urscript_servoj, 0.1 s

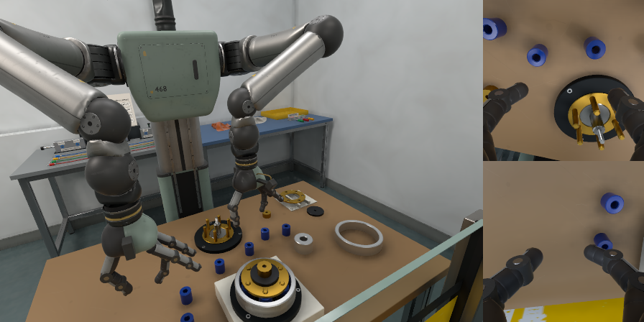R joints 102 26 -128 92 -57 10 64, 561 -185 117, 0 0 -100, 0 100 0, 40, tips 0 -30 145, 23 103 129, 0 28 147, -23 103 129. L joints 98 23 -123 116 -62 -7 -73, 419 110 101, 1 2 -100, 29 -96 -2, 79, tips 0 54 145, 23 -102 129, 0 -42 147, -23 -102 129. Torso joints 860. Base. Camera 981 -124 494, -87 33 -36, 38 92 -6
servoj([1.7821, 0.4624, -2.2336, 1.5984, -0.9923, 0.1679, 1.1233]) # right
rq_move(174) # right
set_thumb([0.000, -0.030, 0.145]) # right
set_index([0.023, 0.103, 0.129]) # right
set_middle([0.000, 0.028, 0.147]) # right
set_ring([-0.023, 0.103, 0.129]) # right
servoj([1.7150, 0.3980, -2.1392, 2.0280, -1.0748, -0.1144, -1.2788]) # left
rq_move(96) # left
set_thumb([0.000, 0.054, 0.145]) # left
set_index([0.023, -0.102, 0.129]) # left
set_middle([0.000, -0.042, 0.147]) # left
set_ring([-0.023, -0.102, 0.129]) # left
set_torso([0.860])
set_base([0.000, 0.000, 0.0000])

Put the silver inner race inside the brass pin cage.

servoj([1.7817, 0.4632, -2.2340, 1.5986, -0.9919, 0.1671, 1.1228]) # right
rq_move(175) # right
set_middle([0.000, 0.028, 0.146]) # right
servoj([1.7224, 0.5262, -2.1698, 1.9329, -1.0473, -0.0698, -1.3849]) # left
rq_move(113) # left
set_thumb([0.000, 0.046, 0.145]) # left
set_index([0.023, -0.103, 0.129]) # left
set_middle([0.000, -0.041, 0.147]) # left
set_ring([-0.023, -0.103, 0.129]) # left
set_base([0.000, 0.000, 0.0002])
